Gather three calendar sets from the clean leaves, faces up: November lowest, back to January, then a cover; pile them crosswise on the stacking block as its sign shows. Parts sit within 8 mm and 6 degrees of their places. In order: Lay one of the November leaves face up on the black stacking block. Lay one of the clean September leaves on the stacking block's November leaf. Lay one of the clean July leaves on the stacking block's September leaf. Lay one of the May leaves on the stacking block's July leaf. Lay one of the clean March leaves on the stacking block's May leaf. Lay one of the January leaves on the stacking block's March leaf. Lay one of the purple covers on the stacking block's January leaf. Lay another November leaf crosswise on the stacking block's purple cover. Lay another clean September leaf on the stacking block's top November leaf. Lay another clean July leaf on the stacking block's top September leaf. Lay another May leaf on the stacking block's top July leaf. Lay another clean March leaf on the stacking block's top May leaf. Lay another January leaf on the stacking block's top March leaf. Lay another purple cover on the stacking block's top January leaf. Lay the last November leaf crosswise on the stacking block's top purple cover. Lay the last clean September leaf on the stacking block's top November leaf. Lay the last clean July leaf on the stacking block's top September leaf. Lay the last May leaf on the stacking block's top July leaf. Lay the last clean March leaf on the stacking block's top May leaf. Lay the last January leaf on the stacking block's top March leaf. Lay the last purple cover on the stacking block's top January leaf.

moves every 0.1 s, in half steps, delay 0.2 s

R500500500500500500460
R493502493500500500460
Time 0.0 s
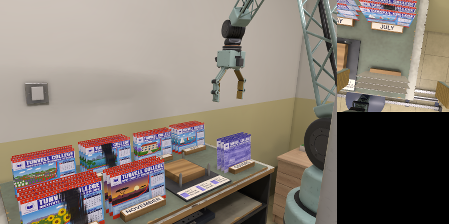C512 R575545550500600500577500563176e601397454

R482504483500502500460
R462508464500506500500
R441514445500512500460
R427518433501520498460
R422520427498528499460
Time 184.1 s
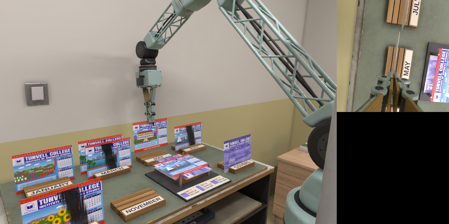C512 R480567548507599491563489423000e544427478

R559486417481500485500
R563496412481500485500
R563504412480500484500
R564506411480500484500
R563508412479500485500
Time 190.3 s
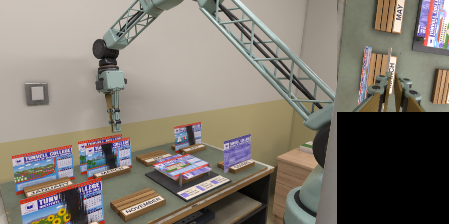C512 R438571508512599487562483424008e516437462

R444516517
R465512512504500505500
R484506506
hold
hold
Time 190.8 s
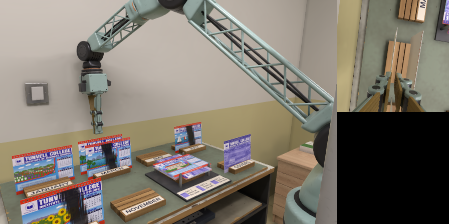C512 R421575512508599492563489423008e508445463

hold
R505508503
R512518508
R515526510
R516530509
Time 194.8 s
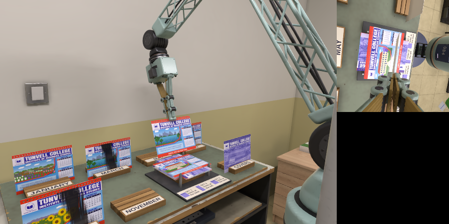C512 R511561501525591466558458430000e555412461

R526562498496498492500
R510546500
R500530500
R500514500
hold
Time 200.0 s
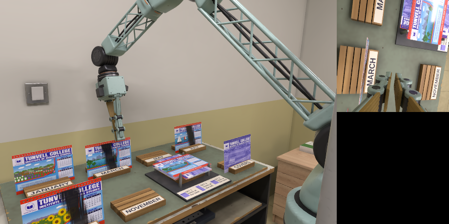C512 R444576493520595478560470426008e514437458

R391494464508502510500
R391496461508502510500
R390500463508500510500
R388502465508500510500
R390504466508500510500
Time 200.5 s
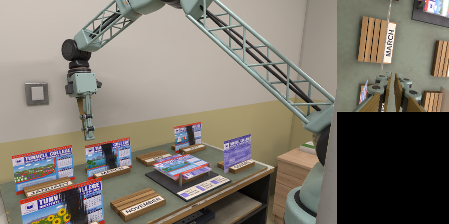C512 R413573481514598485562480424008e501445450

R390506466509500511500
R391506464508500510500
R402506466506500509500
R416510474504500508500
R440506481
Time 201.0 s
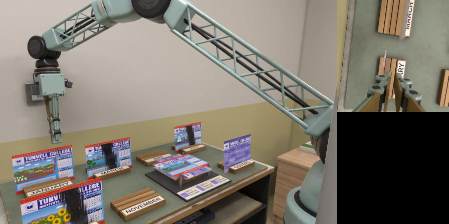C512 R388574472509599491563487423008e486460442

R464504489
R482502498
hold
hold
hold
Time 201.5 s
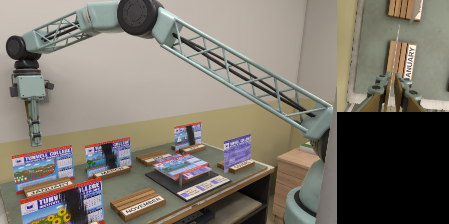C512 R376575468507599492563490423008e481467440

R508508506
R515516510
R520526514
R520530514
R519528511
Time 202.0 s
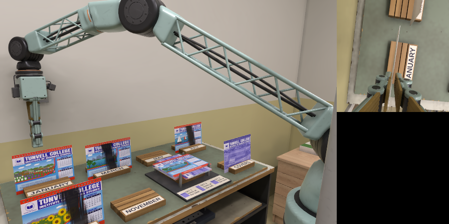C512 R378577470506600492563490423008e483465441

R513522506
R506512502
R502506501
hold
R500502500500500500492
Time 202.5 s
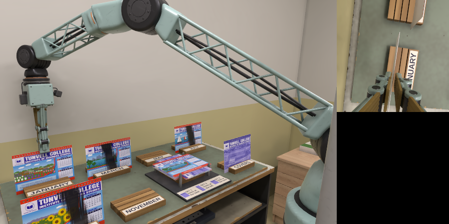C512 R382583472506600492563490423008e484464443

hold
hold
hold
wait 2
R500490500
R499476502
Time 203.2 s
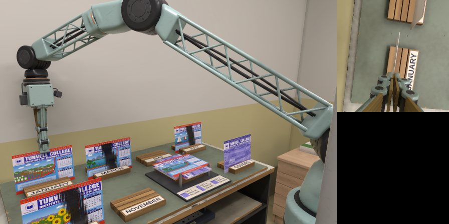C512 R382583472506600492563490423000e484464443

R499458502
R501444503
R517442492
R545452477
R570470461
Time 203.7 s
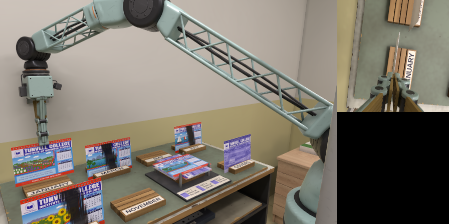C512 R383572472506600492563490423000e487460442

R589478452
R597488450
R599492454
R603494464
R606494473
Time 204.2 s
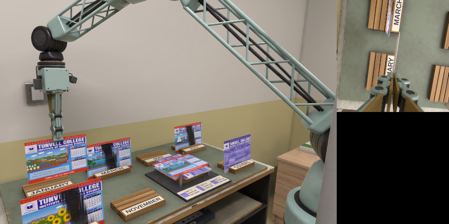C512 R408567460504600493563492423000e505435434

R607494486
R609494497
R609494507
R609492514
R606492522497500493500
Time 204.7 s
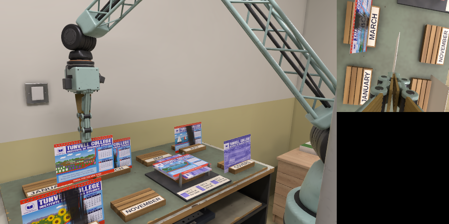C512 R436566458504600492563492423000e524418431

R604492533496500492500
R600494545494500488500
R596496554490500486500
R593498559487500484500
R593498559486500485500
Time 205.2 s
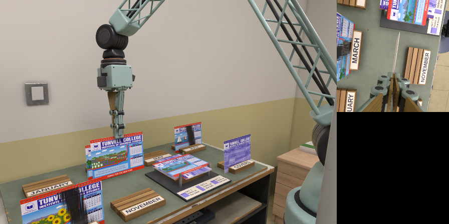C512 R463564468509599487563484424000e539410436

R595498560486500485500
R595498560487500487500
R595500560489498485500
R595502560487498484500
R595504560487498484500
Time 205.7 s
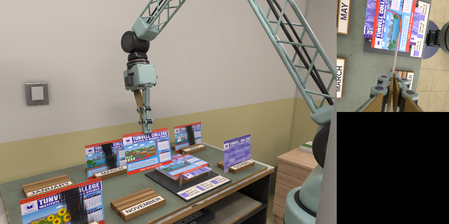C512 R485564482517595476561470426000e546411448

R595506560487500484500
R591510555489500485500
R586516552492498487500
R571524542492498490500
R550530530
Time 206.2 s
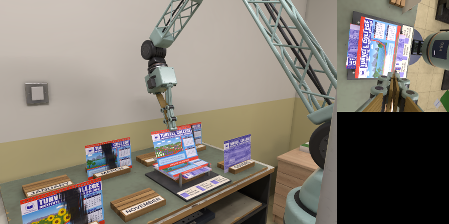C512 R511566498527589464557455431000e551414462

R526532518
R510528507502498497500
R501520503
hold
hold
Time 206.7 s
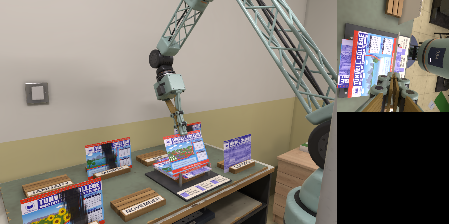C512 R516573500530588463556453432000e550418468

hold
hold
R500500500500500500520
hold
hold
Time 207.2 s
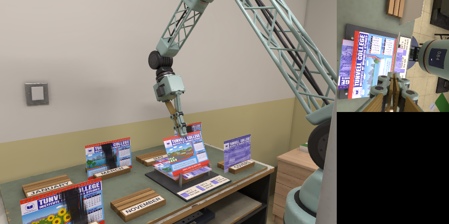C512 R516573501529588464556453432007e550418468

hold
R499502502
R493510510
R486522517
R479540527
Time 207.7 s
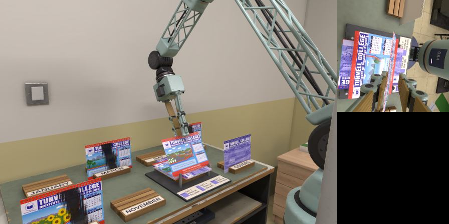C512 R515574501529588464556453432026e549418469

R476552532
R476562532
R480564525
R484562520
R485558519
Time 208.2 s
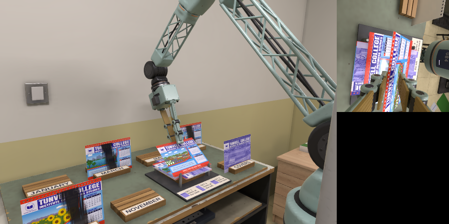C512 R509589509530588463556452432026e541429479

R488546514
R490536510
R494524508
R493516510
R492508512
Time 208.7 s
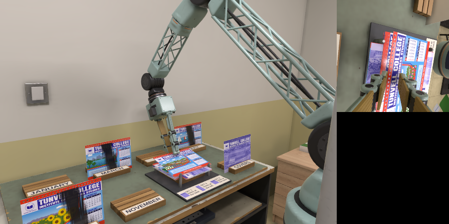C512 R507599512530588463556452432026e535437485

R490502510
R493498507
hold
R500500500
hold
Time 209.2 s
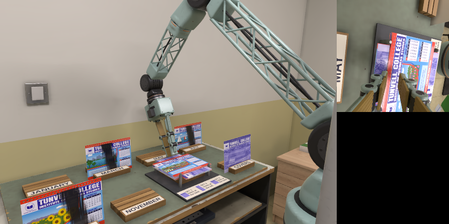C512 R505599514530588464556453432026e535438486

R500498500
R502484501
R509468501500500500483
R535452505503500502500
R561446506507500505500
